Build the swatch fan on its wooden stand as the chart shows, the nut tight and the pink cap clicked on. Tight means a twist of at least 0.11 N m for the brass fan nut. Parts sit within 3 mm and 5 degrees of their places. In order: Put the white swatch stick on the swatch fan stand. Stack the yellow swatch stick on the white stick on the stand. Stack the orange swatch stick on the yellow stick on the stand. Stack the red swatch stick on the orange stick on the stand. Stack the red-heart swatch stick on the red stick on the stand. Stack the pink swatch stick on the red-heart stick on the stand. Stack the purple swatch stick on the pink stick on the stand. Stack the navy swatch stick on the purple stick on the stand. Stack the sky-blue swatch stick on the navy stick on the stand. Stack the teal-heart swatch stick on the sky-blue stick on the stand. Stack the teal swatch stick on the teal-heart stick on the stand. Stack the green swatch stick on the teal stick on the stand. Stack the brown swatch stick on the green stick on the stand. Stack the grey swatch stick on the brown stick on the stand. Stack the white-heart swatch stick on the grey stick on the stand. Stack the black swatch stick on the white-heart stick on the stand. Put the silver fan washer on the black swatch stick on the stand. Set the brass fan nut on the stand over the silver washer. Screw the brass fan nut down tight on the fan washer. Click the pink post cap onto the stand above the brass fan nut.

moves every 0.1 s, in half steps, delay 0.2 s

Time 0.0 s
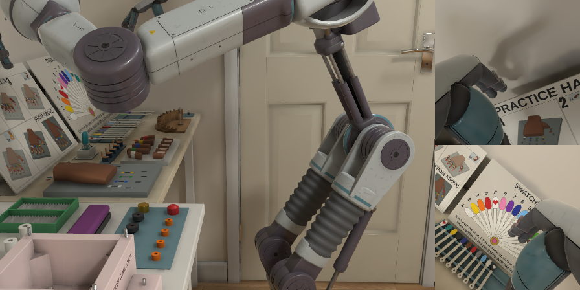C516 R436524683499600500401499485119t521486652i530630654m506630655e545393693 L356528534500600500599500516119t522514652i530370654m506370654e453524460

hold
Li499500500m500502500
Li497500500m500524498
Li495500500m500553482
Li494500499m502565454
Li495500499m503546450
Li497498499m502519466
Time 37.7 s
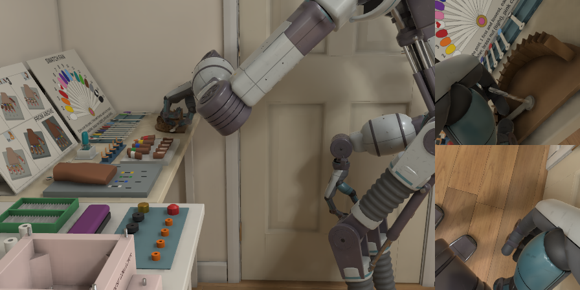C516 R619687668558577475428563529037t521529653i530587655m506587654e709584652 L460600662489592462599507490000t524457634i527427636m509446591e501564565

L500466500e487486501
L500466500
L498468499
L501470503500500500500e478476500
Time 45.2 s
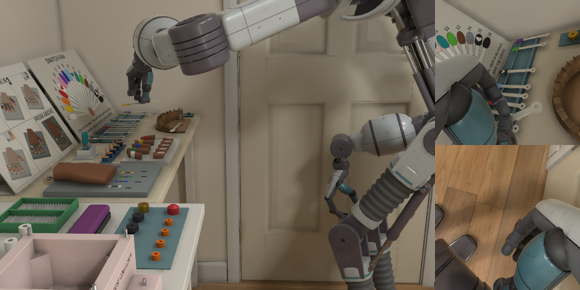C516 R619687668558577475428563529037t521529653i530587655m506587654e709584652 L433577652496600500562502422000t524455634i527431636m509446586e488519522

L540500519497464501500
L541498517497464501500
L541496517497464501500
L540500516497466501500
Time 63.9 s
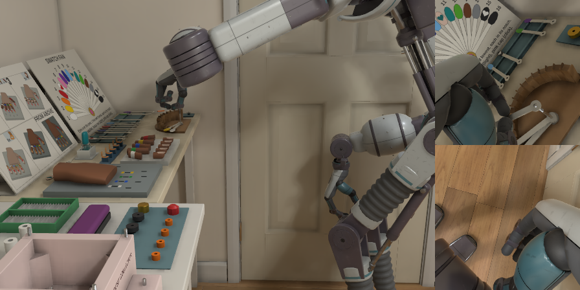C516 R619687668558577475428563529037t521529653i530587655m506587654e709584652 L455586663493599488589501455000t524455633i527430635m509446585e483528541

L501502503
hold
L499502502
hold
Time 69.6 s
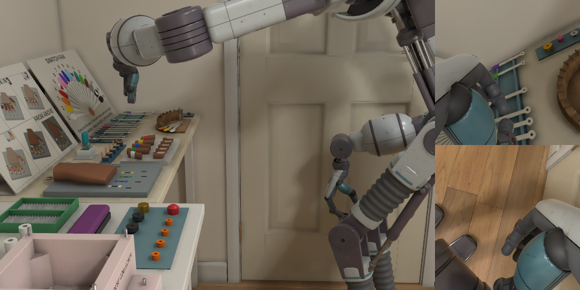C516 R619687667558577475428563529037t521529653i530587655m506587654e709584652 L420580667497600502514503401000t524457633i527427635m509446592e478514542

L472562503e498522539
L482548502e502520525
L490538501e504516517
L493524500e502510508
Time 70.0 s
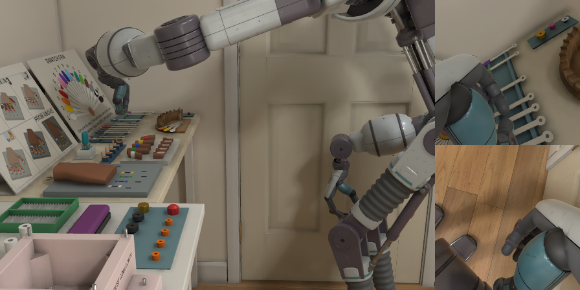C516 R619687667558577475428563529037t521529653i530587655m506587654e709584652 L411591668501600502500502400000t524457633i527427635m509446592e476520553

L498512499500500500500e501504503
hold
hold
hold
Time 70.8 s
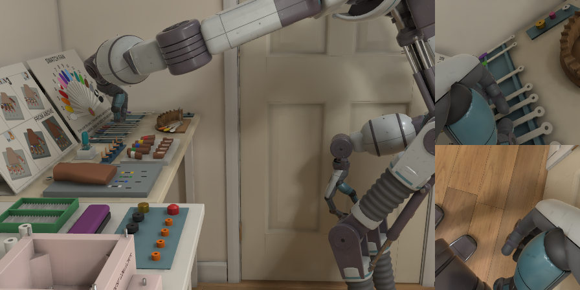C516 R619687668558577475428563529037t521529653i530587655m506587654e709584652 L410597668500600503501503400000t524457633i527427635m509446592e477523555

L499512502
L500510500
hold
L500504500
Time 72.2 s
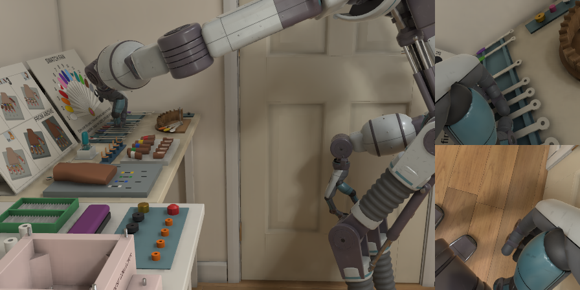C516 R619687667558577475428563529037t521529653i530587655m506587654e709584652 L410602668500600503502503400000t524454634i527430636m509446592e478525556

Lm500500497
hold
hold
L498488499
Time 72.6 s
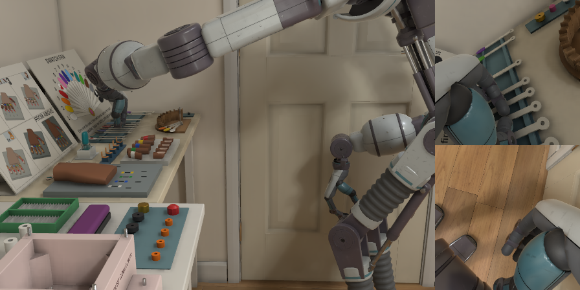C516 R619687668558577475428563529037t521529653i530587655m506587654e709584652 L410602668500600503502503400000t524454633i527430635m509446588e478525556

L501474498m500499499
L506456499500498500500
L514442500500494500500
L529428500499486502500e497458453
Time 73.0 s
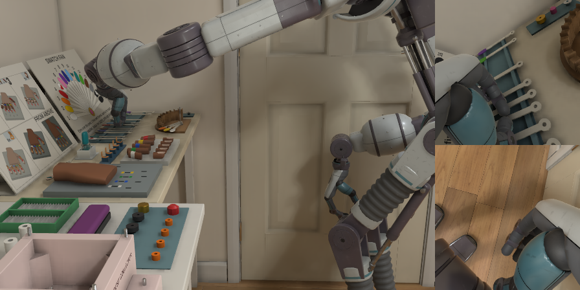C516 R619687668558577475428563529037t521529653i530587655m506587654e709584652 L410599668500600503502503400000t524454633i527430636m509446586e478524555

L543424497499480502500e498452441
L554434494500472500500
L561454494500466500500
L560472496499462502500
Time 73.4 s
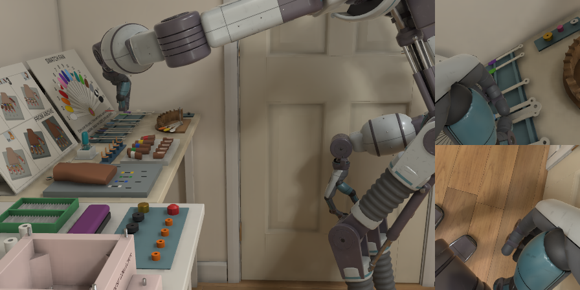C516 R619687668558577475428563529037t521529653i530587655m506587654e709584652 L415585668498600503512503401000t524454633i527430636m509445586e477516546

L557490497499462502500
L554496497499462502500
L554498497497462501500
L554498497497462501500
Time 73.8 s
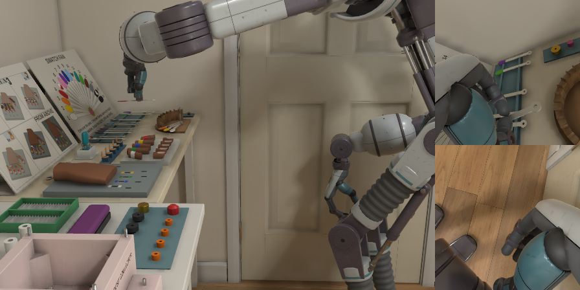C516 R619687667558577475428563529037t521529653i530587655m506587654e709584652 L428578666496600501538503407000t524454633i527430636m509445586e479511535

L553496496499462502500
L550496497499464502500
L549500498497468501500
L546502499497474501500e500508512
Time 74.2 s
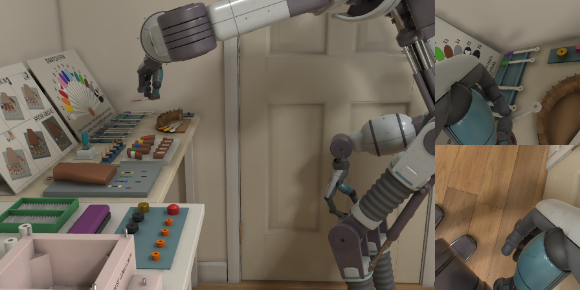C516 R619687668558577475428563529037t521529653i530587655m506587654e709584652 L441577666495600499565502424000t524454633i527430636m509445586e481514532

L543506497497478501500
L535510497
L527514499498496499500
L514508500
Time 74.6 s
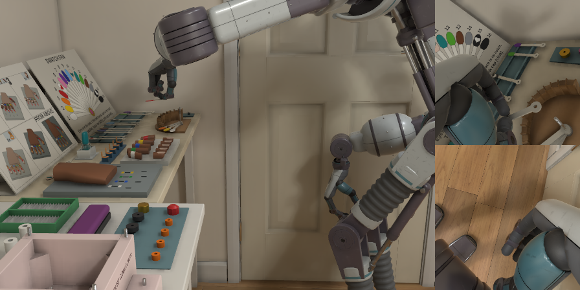C516 R619687668558577475428563529037t521529653i530587655m506587654e709584652 L449577665495600498577502436000t524454633i527430636m509445586e481515533

hold
hold
hold
L500508500499498502500
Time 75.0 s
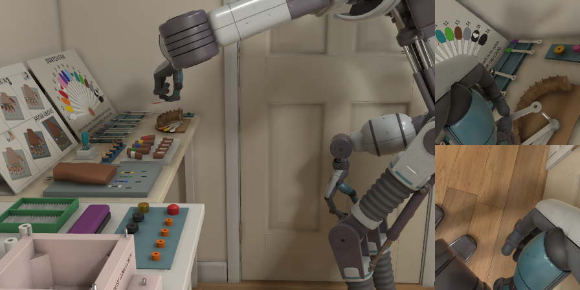C516 R619687667558577475428563529037t521529653i530587655m506587654e709584652 L453579665495600497578502438000t524454633i527430636m509445586e482517534

L500518500
L502524501500498500500
L500520500
L500516500
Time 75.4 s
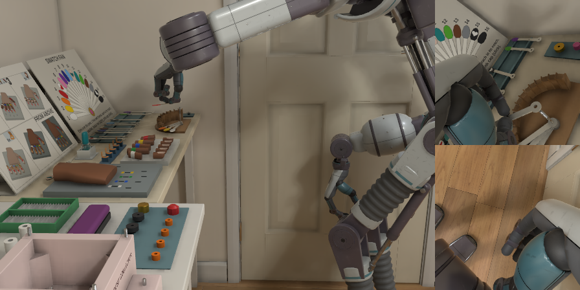C516 R619687668558577475428563529037t521529653i530587655m506587654e709584652 L453582665495600496579502439000t524454633i527430636m509445586e482518534

L500512500
L500510500
L500508500
L499506502
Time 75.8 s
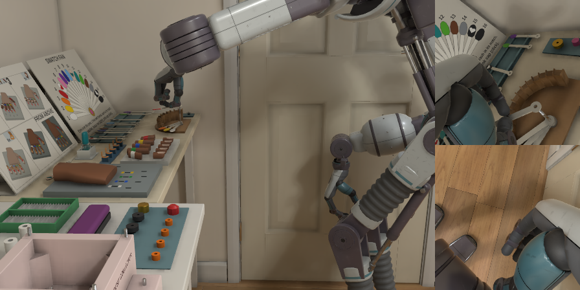C516 R619687668558577475428563529037t521529653i530587655m506587654e709584652 L453585665495600497579502439000t524454633i527430636m509445586e482519534

L497504501
L498502499
L499502497
L502502497
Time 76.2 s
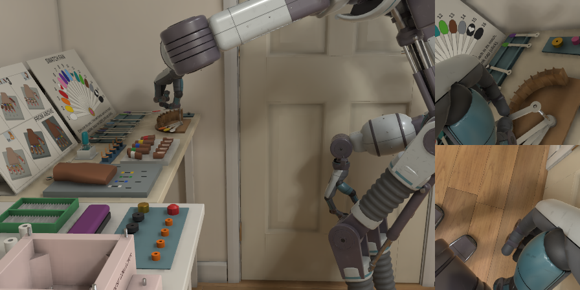C516 R619687668558577475428563529037t521529653i530587655m506587654e709584652 L453586665495600497579502439000t524454633i527430636m509445586e482520535

L503502499
hold
L501500503
L499502502
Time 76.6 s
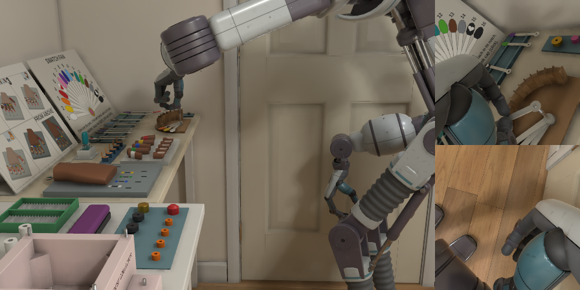C516 R619687667558577475428563529037t521529653i530587655m506587654e709584652 L453586665495600497579502439000t524454633i527430636m509445586e482520534

hold
L500504500
L500504500
hold
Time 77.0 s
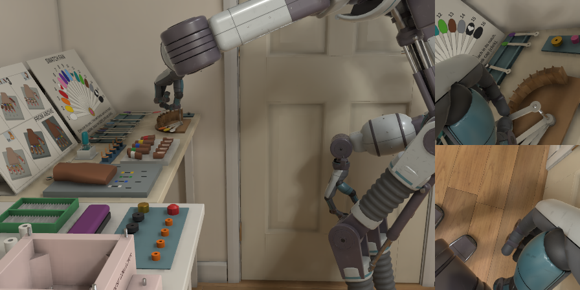C516 R619687668558577475428563529037t521529653i530587655m506587654e709584652 L453587665495600497579502439000t524454633i527430636m509445586e482520534

hold
L501504498499498504500
L503512499502498508500
L503530499e503510499
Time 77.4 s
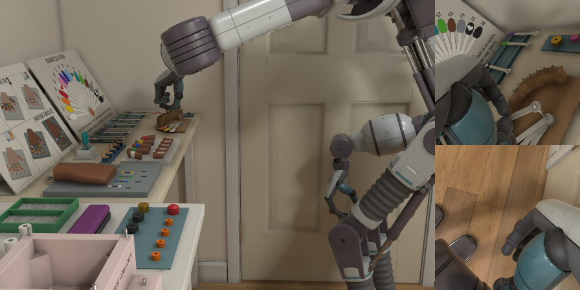C516 R619687668558577475428563529037t521529653i530587655m506587654e709584652 L453587665495600497579502439000t524454633i527430636m509445586e483521535

L501544498e502512504
L500532500
hold
L500500500
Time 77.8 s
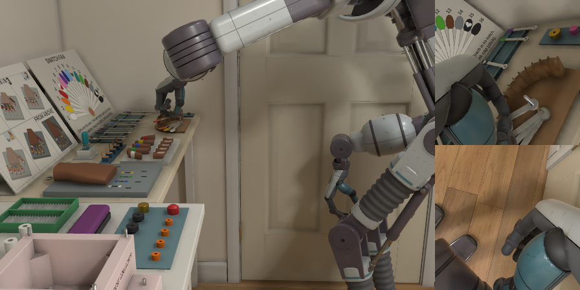C516 R619687667558577475428563529037t521529653i530587655m506587654e709584652 L453594665492600497580505440000t524454633i527430636m509445586e483523535

hold
L500500500499500502500
L502500501492500509500
L502502501484498513500
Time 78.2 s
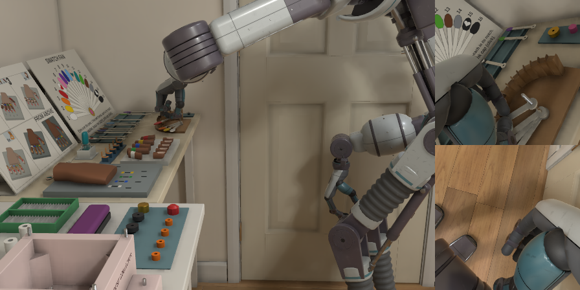C516 R619687668558577475428563529037t521529653i530587655m506587654e709584652 L453594665491600497580505440000t524454633i527430636m509445586e483523535

L502504504482498517500
L502504504482500517500
L502508501488500511500
L500512500
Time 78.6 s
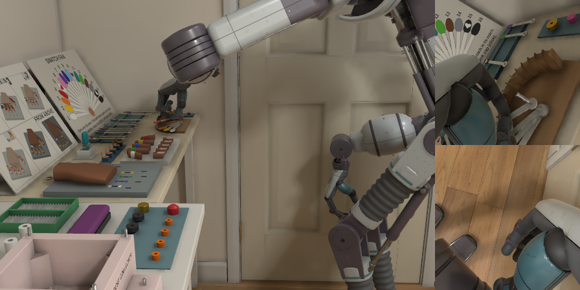C516 R619687668558577475428563529037t521529653i530587655m506587654e709584652 L453595665481597487579507440000t524454633i527430636m509445586e482525539

L500514500
L500516500
L500512500
L500508500
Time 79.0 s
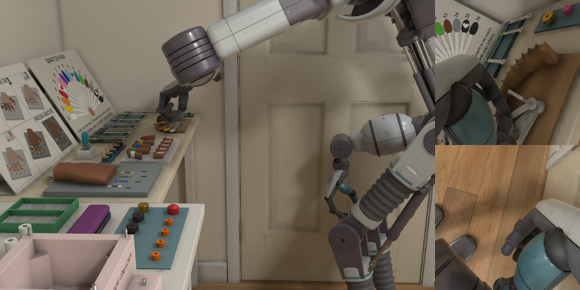C516 R619687667558577475428563529037t521529653i530587655m506587654e709584652 L453597665478596483579507439000t524454633i527430636m509445586e482527542

L500502500
hold
hold
Lt501499500i500501499
Lt501500500i500501500
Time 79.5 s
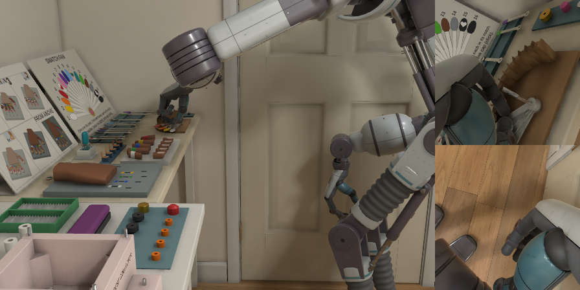C516 R619687668558577475428563529037t521529653i530587655m506587654e709584652 L453599665478596483579507439000t524454633i527430636m509445586e482528543

Lt500501500i500499500
hold
Lt500502500i500498500
Li500497500m500500503
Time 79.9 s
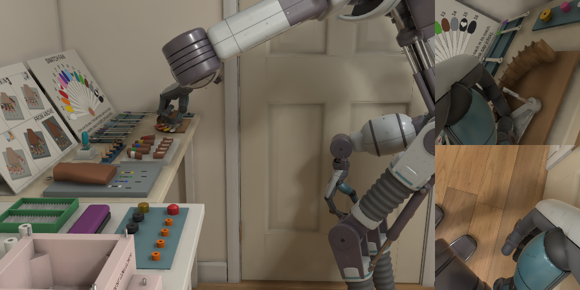C516 R619687668558577475428563529037t521529653i530587655m506587654e709584652 L453599665478596483579507439000t524454633i527430636m509445586e482528543

Lm500500505
Lt500501500m500500505
L500492500m499500504
L500476500e494484498
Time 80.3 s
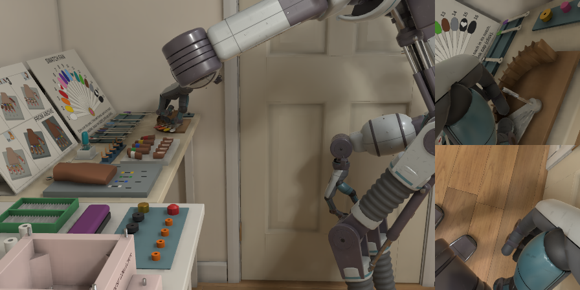C516 R619687668558577475428563529037t521529653i530587655m506587654e709584652 L453599665478596483579507439000t524456633i527427636m509445589e482528543

L500456500m500500501e491474496
L499438497
L488432490499508497500
L472432477503520495500
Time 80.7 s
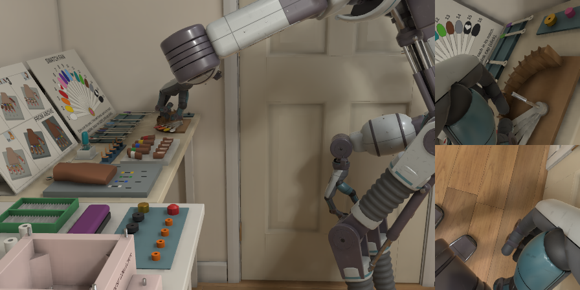C516 R619687668558577475428563529037t521529653i530587655m506587654e709584652 L453594665478596483579508439000t524456633i527426636m508445592e481525542

L453448462505528492500
L442474453507534490500e515444422
L439492451505538489500
L439498451505538489500
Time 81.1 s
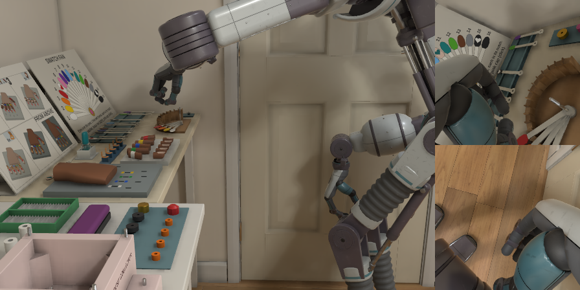C516 R619687668558577475428563529037t521529653i530587655m506587654e709584652 L448580660479597487571506430000t524457633i527426636m509445593e482516533

L438500452508538488500
L436502451506538487500
L436502451506536487500
L437500454505536489500
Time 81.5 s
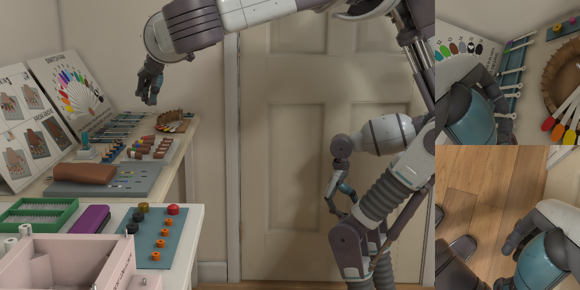C516 R619687668558577475428563529037t521529653i530587655m506587654e709584652 L434579649485599497546504411000t524457633i527426636m509445593e486505518

L437502454503536488500
L435504453502536487500
L437516454500534488500e487510527
L439536458501530491500
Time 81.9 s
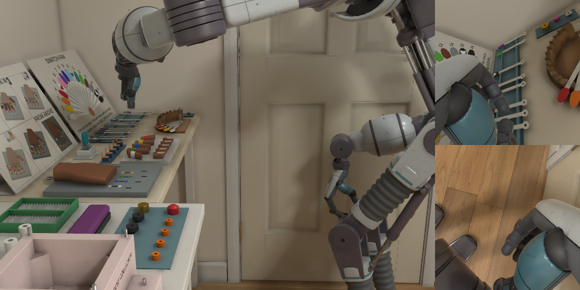C516 R619687668558577475428563529037t521529653i530587655m506587654e709584652 L421579639493600502521503402000t524457633i527426636m509445593e486504518

L449554464500524493500
L466564475
L478558486498504499500
L489546491
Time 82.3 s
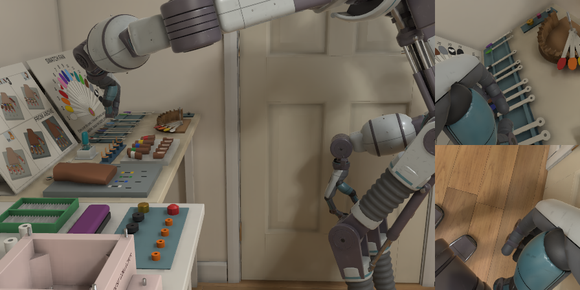C516 R619687667558577475428563529037t521529653i530587655m506587654e709584652 L410586631499600503502503400000t524457633i527426636m509445593e483508524

L494528494
hold
L498502499
hold
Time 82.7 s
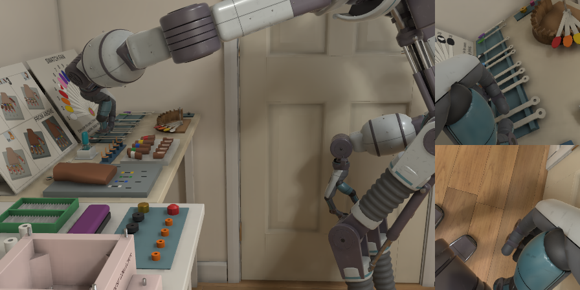C516 R619687668558577475428563529037t521529653i530587655m506587654e709584652 L407596628501600503500503400000t524457633i527426636m509445593e483513528

hold
L500508500502498501500
L498516499502496501500
L498520499
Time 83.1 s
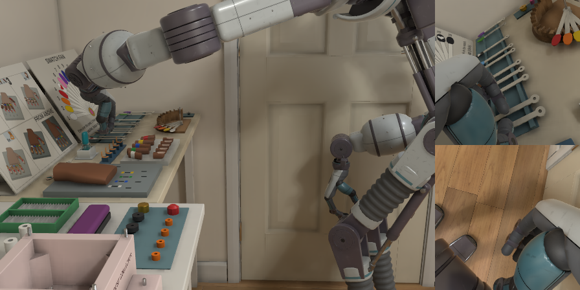C516 R619687668558577475428563529037t521529653i530587655m506587654e709584652 L407596628500600503501503400000t524457633i527426636m509445592e483513528

L499518502e498502506
L500514500
L500508500
L501508498
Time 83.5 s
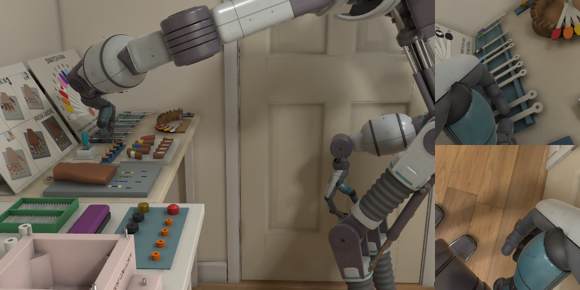C516 R619687668558577475428563529037t521529653i530587655m506587654e709584652 L406600628500600503502503400000t524457633i527426636m509445593e483514528

L500504500
hold
Li499500500
hold
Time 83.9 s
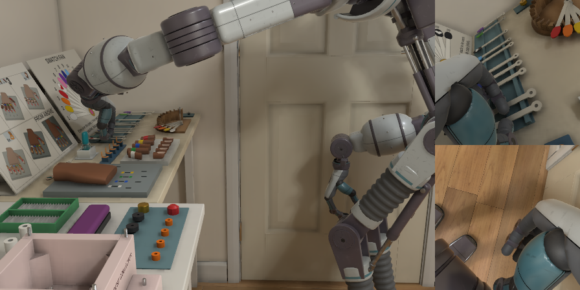C516 R619687667558577475428563529037t521529653i530587655m506587654e709584652 L406601628499600503502503400000t524457633i527427635m509445593e483515528

hold
hold
Lt500497500i500503500
Lt500495500i500504500
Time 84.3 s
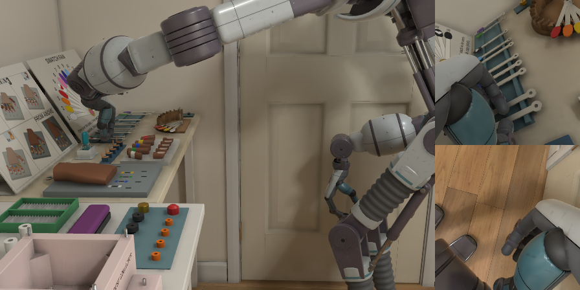C516 R619687667558577475428563529037t521529653i530587655m506587654e709584652 L407601628500600503502503400000t524457633i527427635m509445592e483515528

Li500504501
Lt500496500i500504500
Lt500499499i500501499
Lt501499498i501501498m500500497
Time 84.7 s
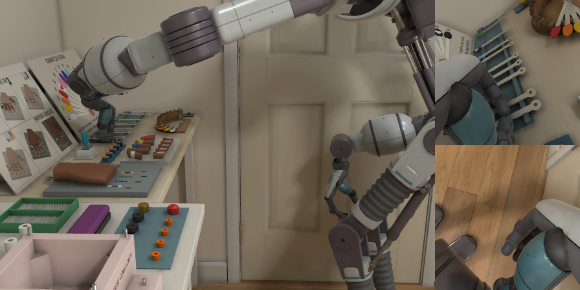C516 R619687668558577475428563529037t521529653i530587655m506587654e709584652 L407601628500600503502503400000t524454634i527430636m509445592e483515528

Lm500501496
Lt501497498i501503499m500500496
Lt500497499i500503500m500500496
hold
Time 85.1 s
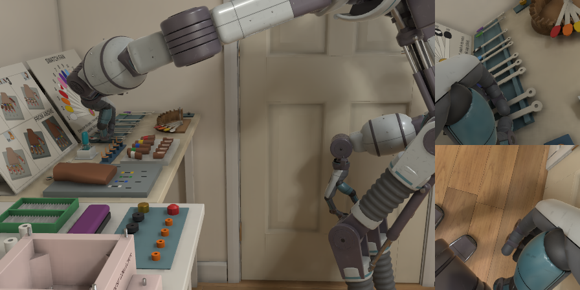C516 R619687668558577475428563529037t521529653i530587655m506587654e709584652 L406602628500600503502503400000t524454633i528430635m509446589e483515528

hold
L500490500
L500476500
L505462503500498500500
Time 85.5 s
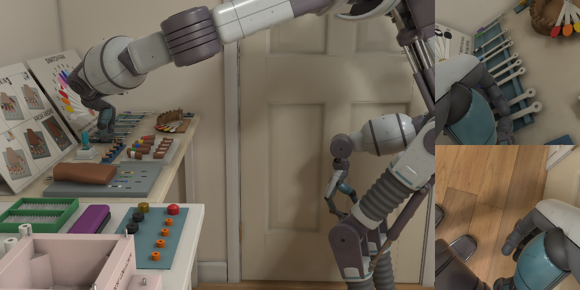C516 R619687668558577475428563529037t521529653i530587655m506587654e709584652 L407601628500600503502503400000t524454633i527430636m509446586e483515528

L512452508500496500500
L521440516500494500500
L532432528500490500500e502462475
L547436538499482502500
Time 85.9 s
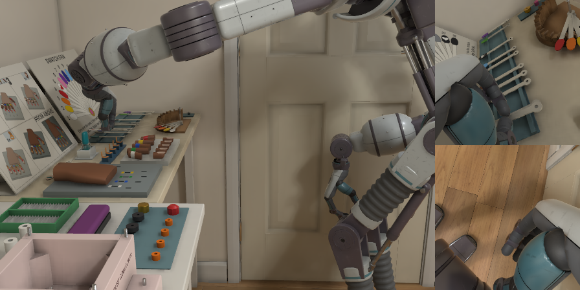C516 R619687668558577475428563529037t521529653i530587655m506587654e709584652 L408593630499600503504503400000t524454633i527430636m509446586e483512526

L559442548499476502500
L565460554499470502500
L567476555501466503500
L565492554499466502500
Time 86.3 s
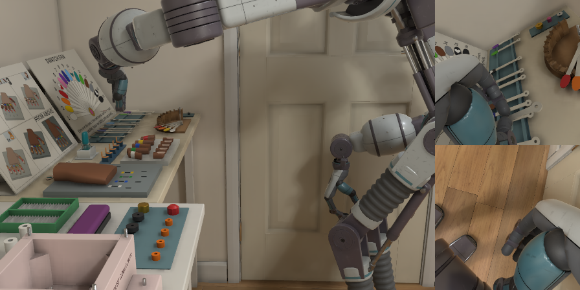C516 R619687668558577475428563529037t521529653i530587655m506587654e709584652 L419579639498600502519503402000t524454633i527430636m509446586e484504520

L565494554499466502500e493496510
L565496554499464502500e491502518
L562496555499464502500
L559498553499468502500
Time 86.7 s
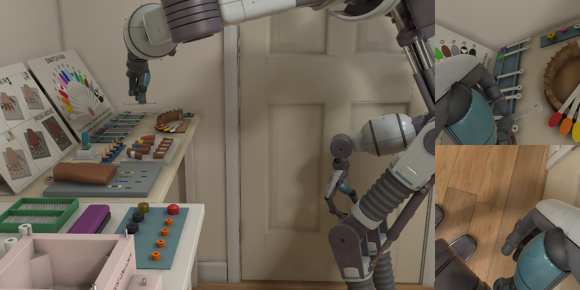C516 R619687667558577475428563529037t521529653i530587655m506587654e709584652 L433577650496600500543502410000t524454633i527430636m509446586e484502520

L557500549498472503500
L548504541498478503500
L541506536499486502500
L531510525500494500500
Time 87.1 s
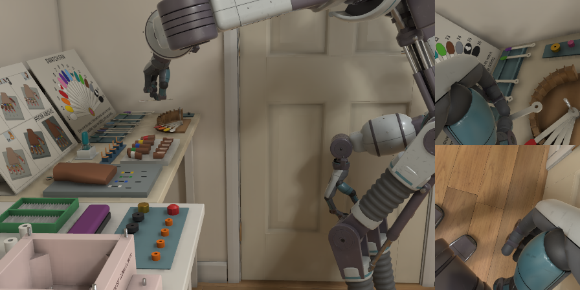C516 R619687668558577475428563529037t521529653i530587655m506587654e709584652 L445577661494600498563502422000t524454633i527430636m509446586e481506527

L521510516
L511506509
hold
hold
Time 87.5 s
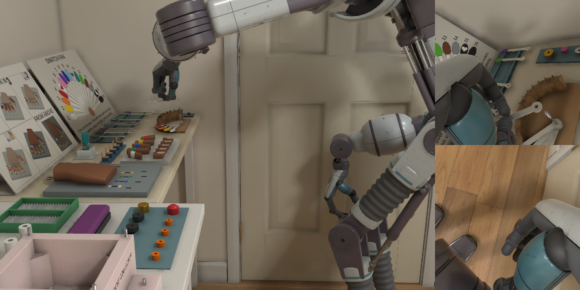C516 R619687668558577475428563529037t521529653i530587655m506587654e709584652 L451578666494600498566502425000t524454633i527430636m509446586e480510532

hold
L501510498500498500500e498496503
L501522498498498499500
L500524500
L500522500
